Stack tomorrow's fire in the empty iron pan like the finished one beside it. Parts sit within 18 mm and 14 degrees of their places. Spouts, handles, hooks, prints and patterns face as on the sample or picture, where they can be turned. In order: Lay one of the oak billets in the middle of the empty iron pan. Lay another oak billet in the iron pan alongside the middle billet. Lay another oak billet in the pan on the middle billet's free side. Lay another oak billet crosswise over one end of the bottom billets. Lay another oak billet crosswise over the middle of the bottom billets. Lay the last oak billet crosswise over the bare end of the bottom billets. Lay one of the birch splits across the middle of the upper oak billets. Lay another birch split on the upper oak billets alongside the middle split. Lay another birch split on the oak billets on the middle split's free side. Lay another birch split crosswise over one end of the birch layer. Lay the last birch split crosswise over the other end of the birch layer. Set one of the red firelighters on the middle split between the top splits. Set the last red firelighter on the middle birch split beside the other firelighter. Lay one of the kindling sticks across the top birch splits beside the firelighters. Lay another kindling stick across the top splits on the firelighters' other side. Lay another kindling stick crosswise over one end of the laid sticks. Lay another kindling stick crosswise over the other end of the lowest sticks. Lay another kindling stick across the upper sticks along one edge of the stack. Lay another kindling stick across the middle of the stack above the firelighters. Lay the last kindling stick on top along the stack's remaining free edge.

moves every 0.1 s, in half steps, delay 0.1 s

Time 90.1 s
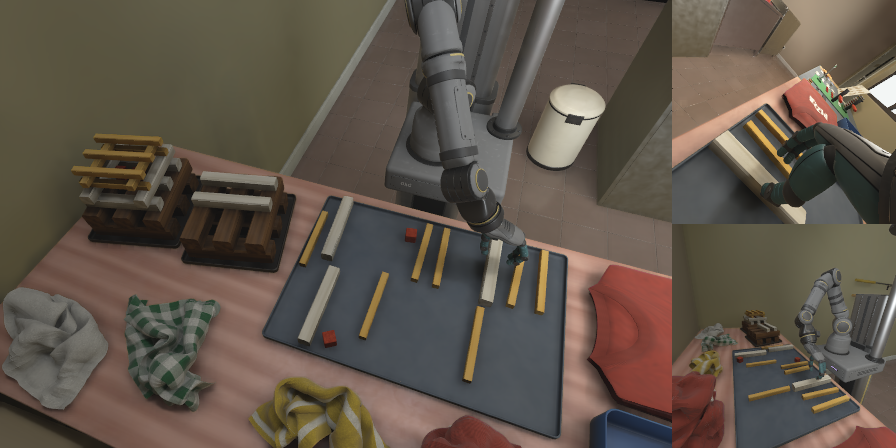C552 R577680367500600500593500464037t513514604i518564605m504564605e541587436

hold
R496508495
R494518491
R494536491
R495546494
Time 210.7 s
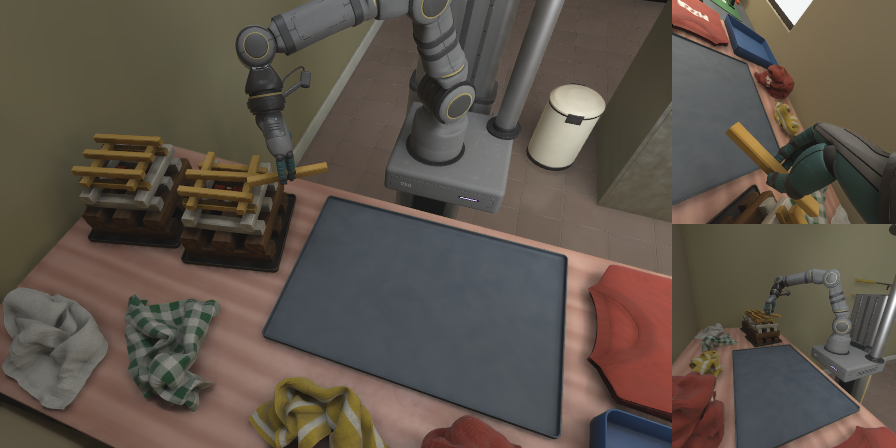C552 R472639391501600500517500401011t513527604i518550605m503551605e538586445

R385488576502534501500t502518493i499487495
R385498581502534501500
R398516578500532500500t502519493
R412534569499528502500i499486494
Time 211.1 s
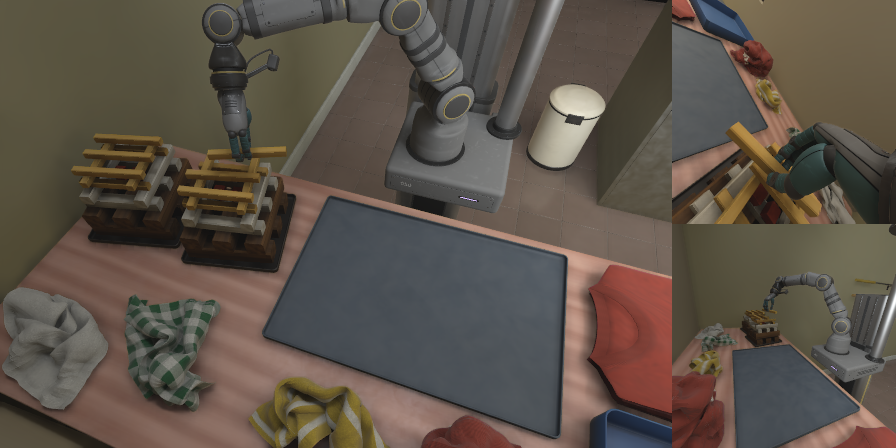C552 R452637404500600500497500400011t513527604i518550605m503551605e528591445

R437544553499520502500
R464544531502512501500
R485534513502506501500
hold
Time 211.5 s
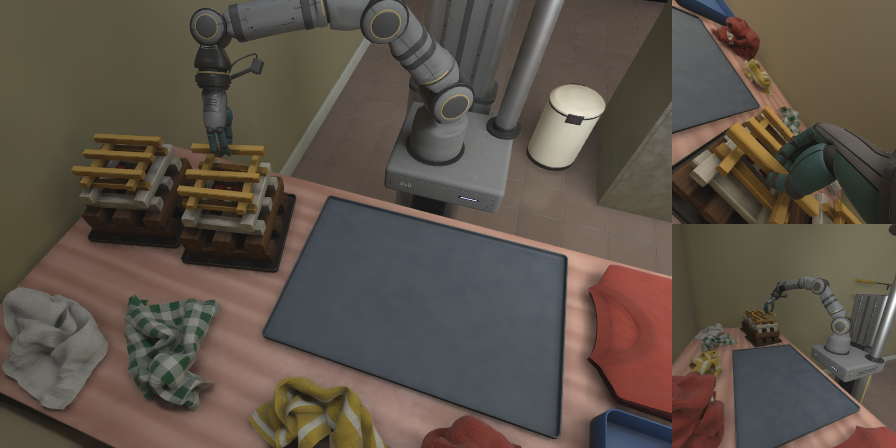C552 R442644412500600500486500401011t513527604i518550605m503551605e520595447

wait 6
R500500497
hold
hold
R501508498
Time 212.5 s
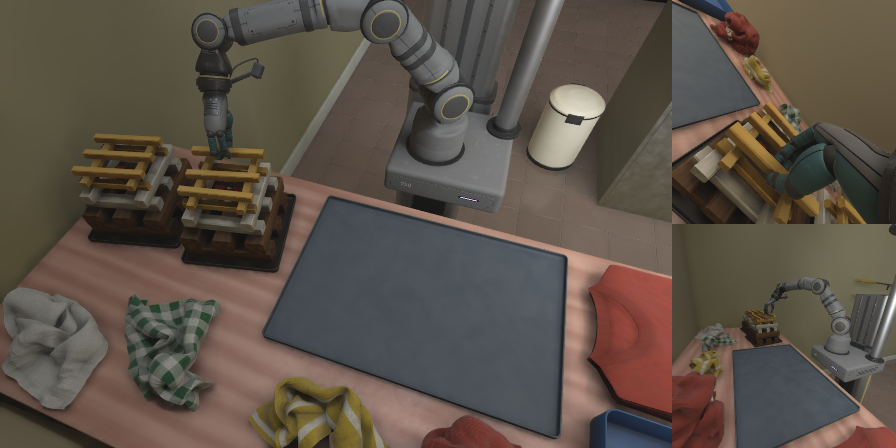C552 R442646412500600500485500401011t513527604i518550605m503551605e520595447

R501518498500502500500
R500524497
R500524497t502515495i499489496m500495498
Rt501505499i500496499m500498500
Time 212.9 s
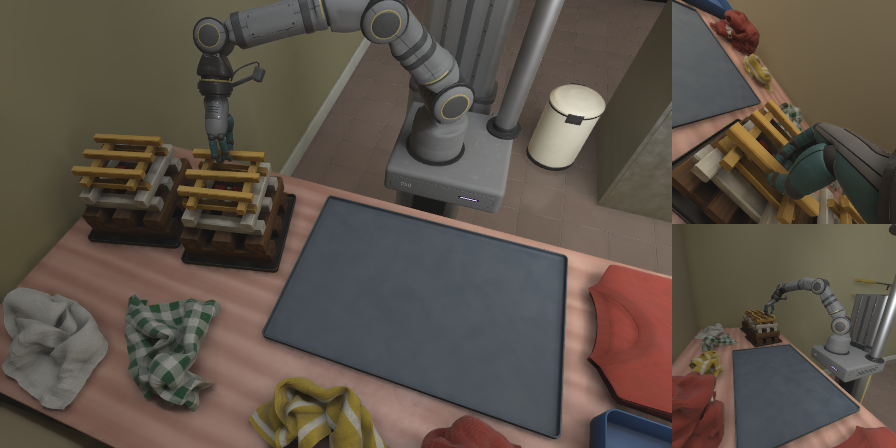C552 R442648412500600500484500401011t513527604i518550605m503551605e520595447

Rt500499500i500501500m500501500
R501500498t500499500i500501500m500502500
Rt500499500i500502500m500502500
Rt500498500i500502500m500503500
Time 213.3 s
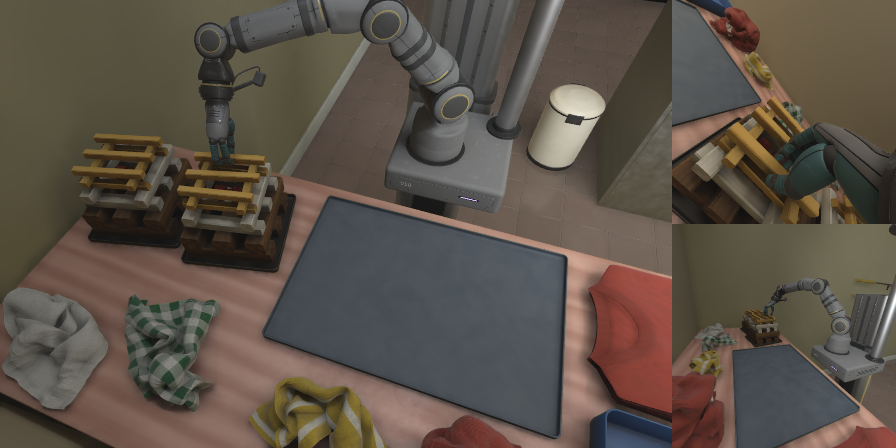C552 R442650412500600500484500401015t513525604i518551605m503552605e520596447

Rt500495500i500507500m500506500
Rt500495500
Rt500497500
Ri499502500
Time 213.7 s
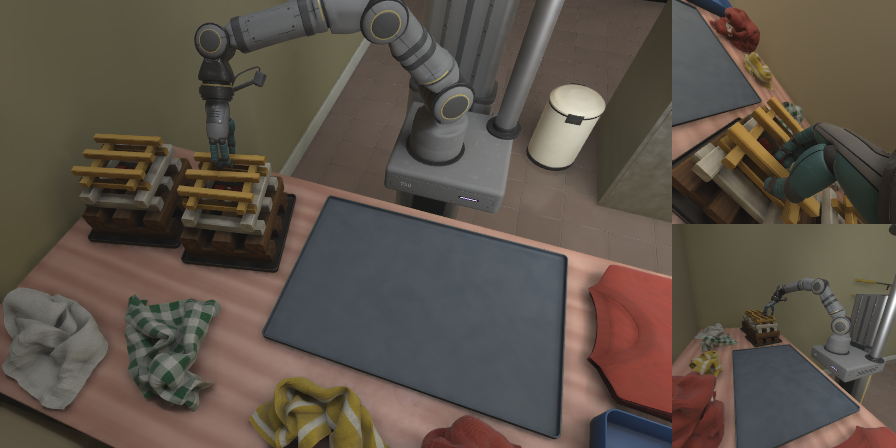C552 R442650412500600500484500401025t513520604i518557605m503558605e520596447

R500492500
R501480498
R514460498500496500500
R531440496500490500500t500499500i500501500m500501500
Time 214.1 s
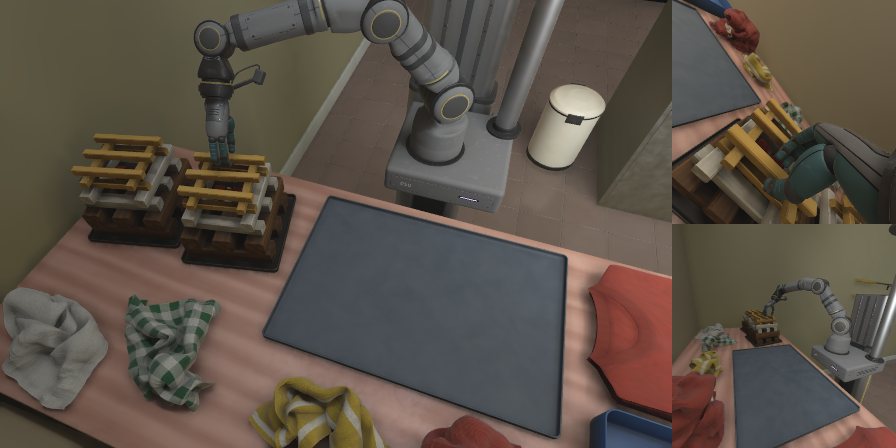C552 R442648412500600500484500401026t513520604i518559605m503558605e520595447

R562432494500482500500t500494500i500507500m500507500
R590436493500474500500t500490500i500510500m500510500
R613448490500466500500
R624458489500462500500
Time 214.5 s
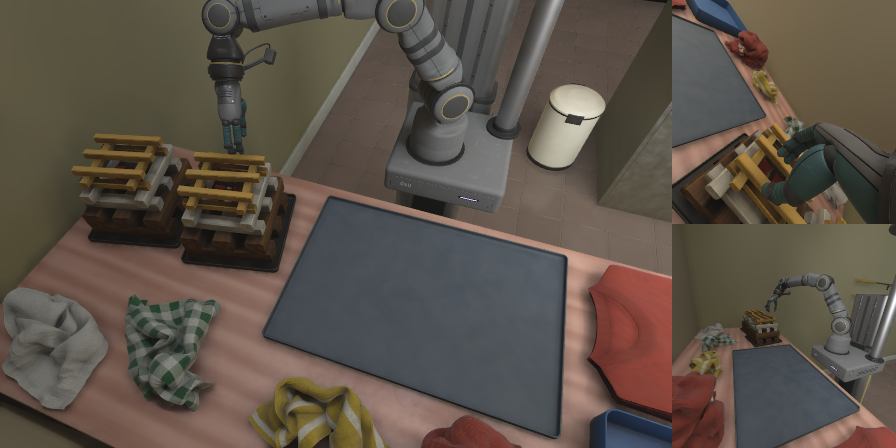C552 R453637411499600500495500400040t513513604i518566606m503566605e527591448

R628466487501460498500
R630472488501460498500
R621478489501462498500
R610484491500466497500
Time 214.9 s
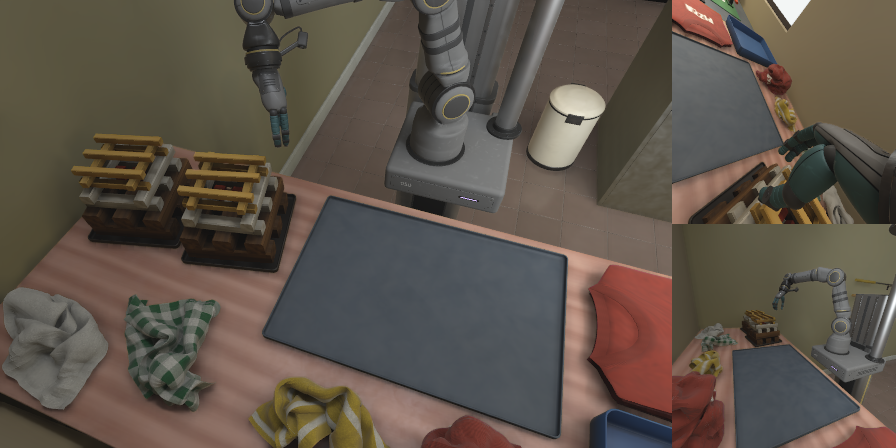C552 R474632410499600500518500402046t513510604i518569605m503569605e542584450

R584494491500474497500
R558504494501482498500
R531506496501490498500
hold
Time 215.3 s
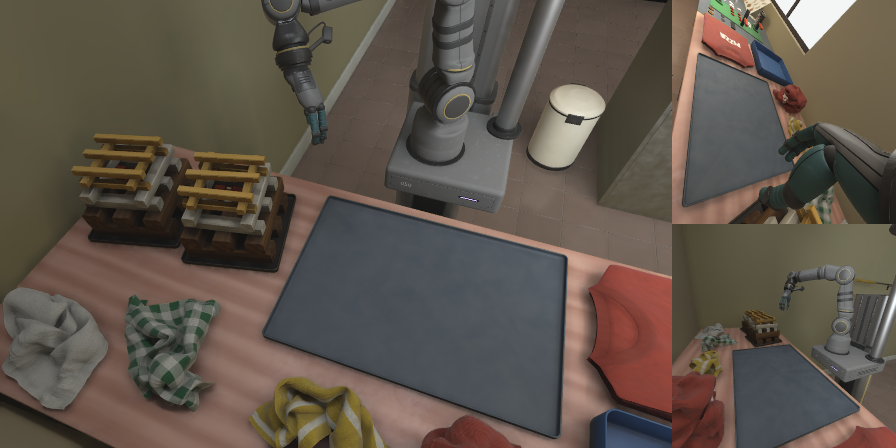C552 R488631409499600500532500405046t513510604i518569605m503569605e552582452

hold
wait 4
R498502499
hold
hold
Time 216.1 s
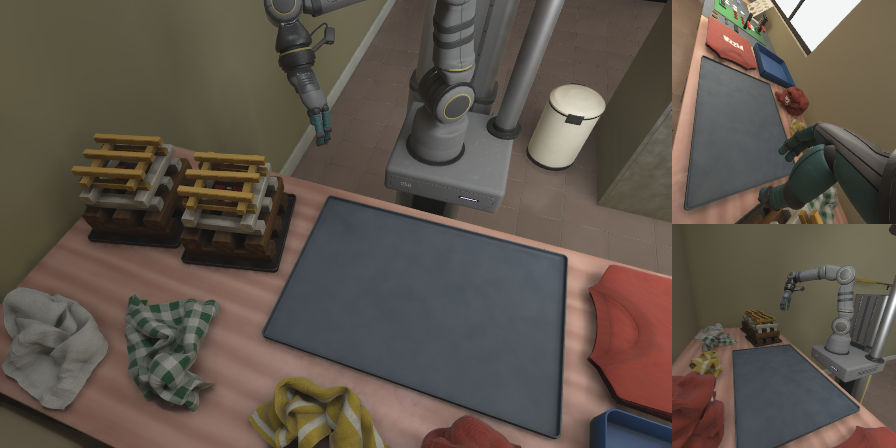C552 R489631409500600500533500406046t513510604i518569605m503569605e553582452

hold
hold
hold
hold
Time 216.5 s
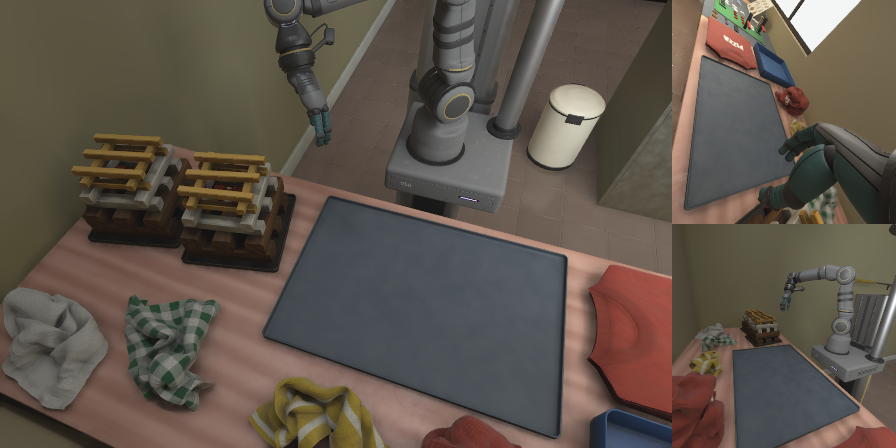C552 R489631408500600500533500406046t513510604i518569605m503569605e553582452

hold
hold
hold
hold
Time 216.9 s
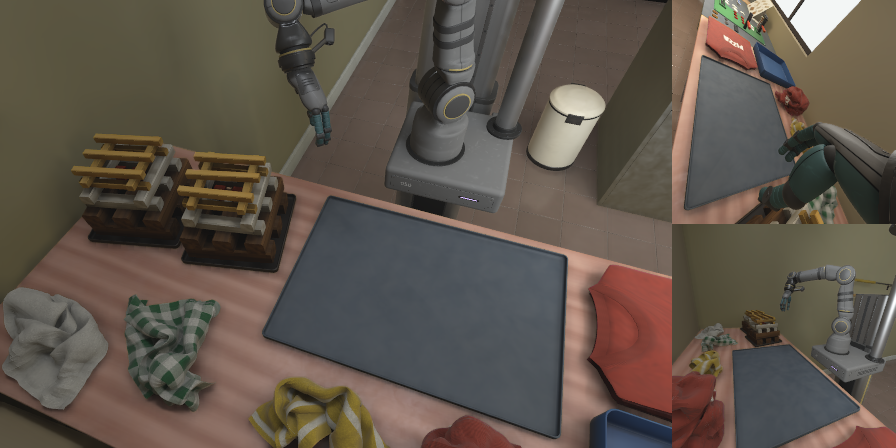C552 R489631408500600500533500406046t513510604i518569605m503569605e553582452

done
